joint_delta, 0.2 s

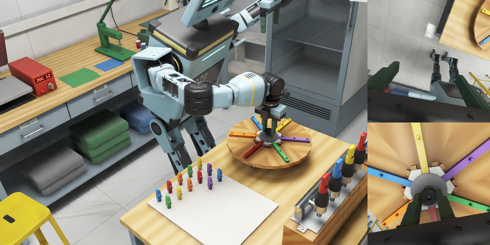R joints 118 29 -101 101 -84 82 165, 476 -108 124, -1 0 -100, 100 -7 -1, 29. L joints 144 58 -71 124 135 -115 80, 276 256 399, 0 0 -100, 0 -100 0, 110. Torso joints 458. Base. Camera 1028 -1241 1023, -55 62 -56, 78 61 -8

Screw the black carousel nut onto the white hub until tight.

R500500500500500500500515
